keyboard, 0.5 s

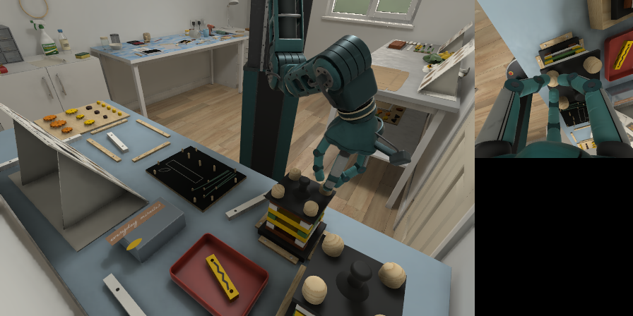R 207 337 395, -13 99 -2, -99 -13 -4, 19, tips 0 -16 153, 14 8 152, -19 11 155. Base. Camera 501, 2 58 81, 100 -3 0

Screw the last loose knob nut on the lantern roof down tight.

> a1 f10 k4 e32 x16 middle 7 -3 -4
